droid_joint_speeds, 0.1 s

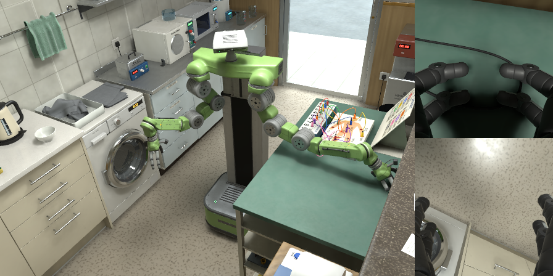R joints 26 -35 92 58 113 157 58, 396 -342 751, -2 3 -100, 87 48 0, 126, tips 18 -74 147, 18 74 147, -18 74 147, -18 -74 147. L joints 80 32 36 37 5 -70 127, 160 937 815, -8 74 -67, 99 10 0, 32, tips 18 24 131, 18 -24 130, -18 -24 130, -18 24 130. Torso joints 524. Base. Camera 1706 896 2111, -68 -45 -57, -49 86 -9

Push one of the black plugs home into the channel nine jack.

[0.00, 0.00, 0.00, 0.00, 0.00, 0.00, 0.00, 0.00, 0.000, 0.000, 0.000, 0.000, 0.000, 0.000, 0.000, 0.000, 0.000, 0.000, 0.000, 0.000, -0.24, -0.31, 0.43, 0.10, 0.28, -0.75, 0.32, 0.74, 0.000, 0.000, 0.000, 0.000, 0.000, 0.000, 0.000, 0.000, 0.000, 0.000, -0.004, 0.011, 0.000, 0.000, 0.000, 0.00]
